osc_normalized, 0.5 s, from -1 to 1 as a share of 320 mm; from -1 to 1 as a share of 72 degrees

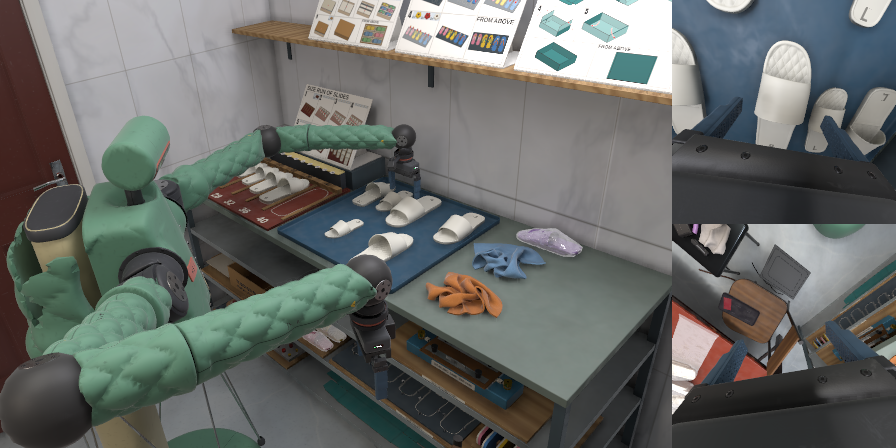R 490 -554 275, 0 0 -100, 0 100 0, 110. L 906 448 118, 0 0 -100, -46 89 0, 110. Base. Camera 297 -1325 1043, 17 86 -49, 97 -23 -8

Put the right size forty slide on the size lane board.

[0.001, -0.002, -0.001, 0.000, 0.000, 0.000, -1.00, 0.001, 0.000, -0.150, 0.001, 0.001, 0.007, -1.00, 0.000, 0.000, 0.000]
